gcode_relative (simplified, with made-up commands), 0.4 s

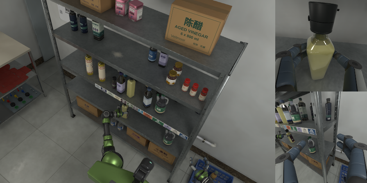R 504 -236 978, 85 53 -9, 53 -85 0, 83, tips 0 -51 146, 12 50 147, -12 50 147. L 720 557 755, 97 0 -26, 0 -100 0, 52, tips 0 30 144, 12 -40 146, -12 -39 146. Base. Camera -371 -145 2442, 59 32 -74, 55 -83 8

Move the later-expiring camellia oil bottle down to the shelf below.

T1 G91 G1 X0.0 Y0.0 Z0.0 A0.0 B0.0 C0.0 S83.7
T2 G91 G1 X1.0 Y0.0 Z-3.9 A-0.1 B0.2 C-0.1 S37.5
T2 M100 (thumb) 0.0 4.1 2.6
T2 M100 (index) 0.0 -3.9 1.4
T2 M100 (middle) 0.0 -3.9 1.5
